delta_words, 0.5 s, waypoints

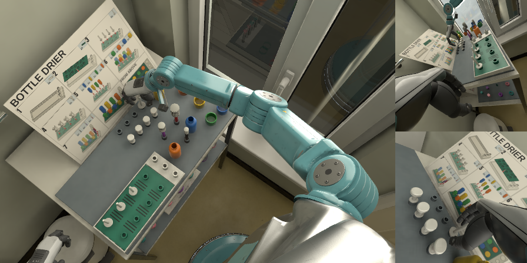R -179 995 483, 0 100 0, -98 0 20, 37, tips 15 21 125, 21 72 126, 4 72 125. L -348 952 20, 0 100 0, -11 0 -99, 30, tips 15 -24 125, 21 -69 126, 4 -69 125. Base. Camera 1035, 1 93 36, 100 -1 0

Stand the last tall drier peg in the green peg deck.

R down 19 tipaway 0t500500500i500500500m500501500 L right 0 open 1t500500500i500500500m500500500 B500501500
